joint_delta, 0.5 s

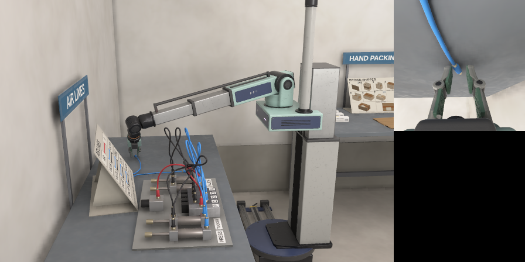R joints -16 79 189 189 -30 -85 -76, 855 109 848, 6 -50 -86, 99 11 0, 26. Torso joints 717. Base. Camera 632 2211 1591, -5 -96 -28, -100 6 -1

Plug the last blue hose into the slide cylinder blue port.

R513536496496615500459540 B500500500
